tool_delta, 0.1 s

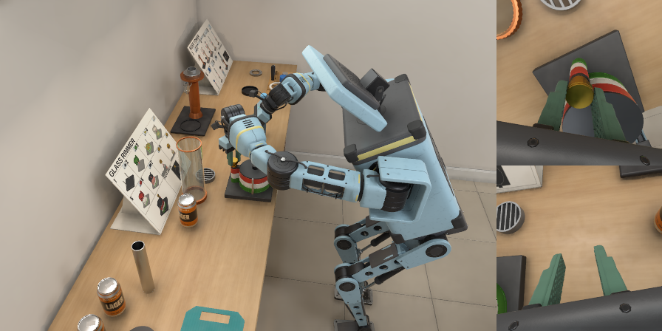R -5 1010 1501, -66 76 0, 1 1 100, 36. L -53 1015 1279, 0 100 1, 73 -1 69, 29. Base. Camera 1146, 0 63 78, 100 0 0

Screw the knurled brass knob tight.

R500500500 L500500500500500500514 B500500500
